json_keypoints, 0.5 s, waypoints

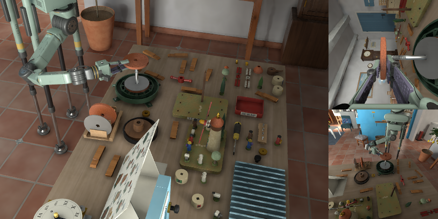R 744 -6 204, 33 94 0, -1 0 -100, 14. Base. Camera 1916 -996 1251, -50 55 -66, 73 69 2
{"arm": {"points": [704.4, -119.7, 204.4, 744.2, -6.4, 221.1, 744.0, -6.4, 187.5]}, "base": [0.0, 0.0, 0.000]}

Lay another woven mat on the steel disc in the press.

{"arm": {"points": [705.4, -118.1, 151.3, 745.4, -4.6, 159.6, 745.0, -5.5, 133.6]}}
